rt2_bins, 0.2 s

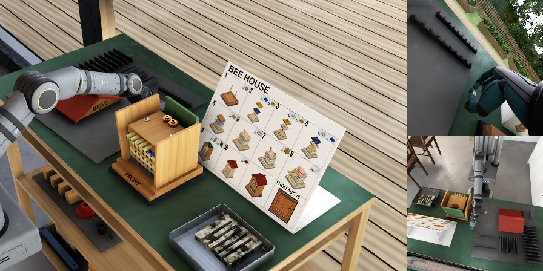R 678 77 20, -1 -5 -100, 99 -12 0, 7, tips 15 25 91, 16 50 92, 6 38 53. Base. Camera -181 -1167 1131, 51 61 -60, 78 -63 1

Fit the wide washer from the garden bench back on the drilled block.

0 128 129 152 128 128 128 255 128 128 128 128 128 128 128 128 128 128 128 128
